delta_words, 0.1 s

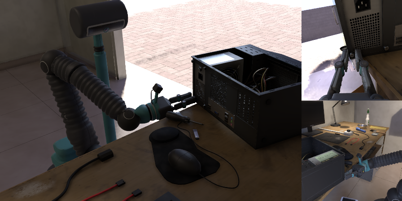R 107 532 1057, 92 -11 37, 38 17 -91, 15. Camera 546, -3 45 89, 100 6 0

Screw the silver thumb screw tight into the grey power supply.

R right 0 close 15
